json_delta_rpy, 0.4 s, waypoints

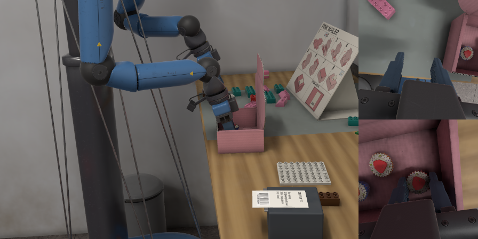R 371 -45 34, 30 9 -95, 26 -96 -1, 37. L 272 189 132, 40 11 -91, 27 -96 0, 48. Base. Camera 709 -1496 611, -31 89 -33, 95 31 -6

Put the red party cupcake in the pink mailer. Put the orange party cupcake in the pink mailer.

{"right": {"position": {"x": 2.3, "y": 0.4, "z": -7.2}, "grip": 0.35}, "left": {"position": {"x": 0.6, "y": 1.0, "z": -0.3}, "rotation": {"roll": 0.1, "pitch": 0.0, "yaw": 0.1}}, "base": {"forward": 0.1, "left": 0.2, "turn_left": 0.0}}
